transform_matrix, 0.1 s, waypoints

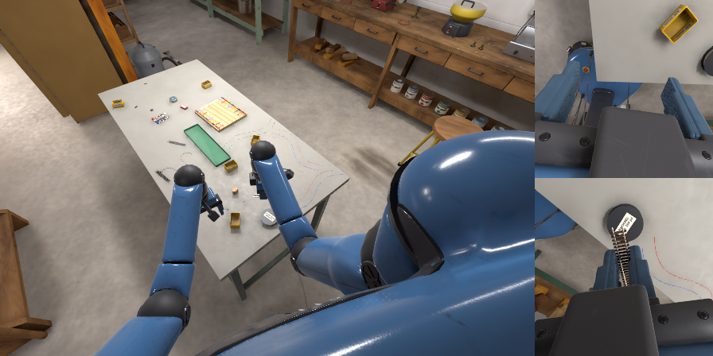R 520 -270 202, 0 0 -100, 90 -44 0, 15. L 530 -50 212, 0 0 -100, 0 -100 0, 94. Base. Camera 95 -36 943, 52 -31 -80, -51 -86 0
right matrix: 0.438 0.899 0.000 0.520 0.899 -0.438 0.003 -0.270 0.003 -0.001 -1.000 0.202; gripper: 0.015
left matrix: 1.000 0.000 -0.001 0.530 0.000 -1.000 -0.001 -0.050 -0.001 0.001 -1.000 0.212; gripper: 0.094
base: 0.000 0.000 0.000

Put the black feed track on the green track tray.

right matrix: 0.445 0.896 -0.001 0.520 0.896 -0.445 0.004 -0.270 0.003 -0.002 -1.000 0.201; gripper: 0.009
left matrix: 1.000 0.000 0.000 0.529 0.000 -1.000 0.000 -0.051 0.000 0.000 -1.000 0.213
base: -0.006 0.074 -0.007
